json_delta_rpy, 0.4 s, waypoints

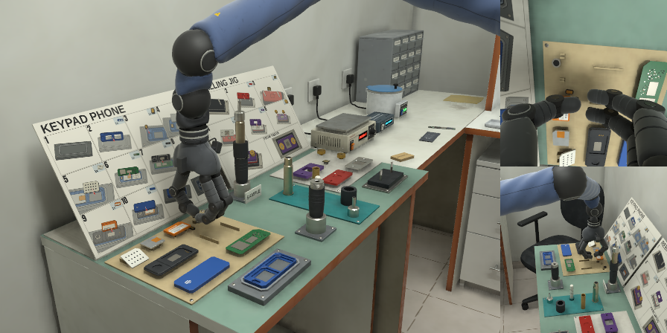R 792 -153 37, 0 -1 -100, -98 18 0, 7, tips 0 -16 159, 15 14 160, -15 14 160. Camera 268 654 508, 41 -84 -35, -90 -43 -3

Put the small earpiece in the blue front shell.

{"arm": {"position": {"x": 21.2, "y": -12.3, "z": -12.7}, "rotation": {"roll": 0.4, "pitch": 2.4, "yaw": -0.7}, "grip": 0.08, "thumb": {"thumb_x": 0.0, "thumb_y": -2.3, "thumb_z": -0.1}, "index": {"index_x": 0.0, "index_y": 2.6, "index_z": 0.3}, "middle": {"middle_x": 0.0, "middle_y": 2.0, "middle_z": 0.5}}}
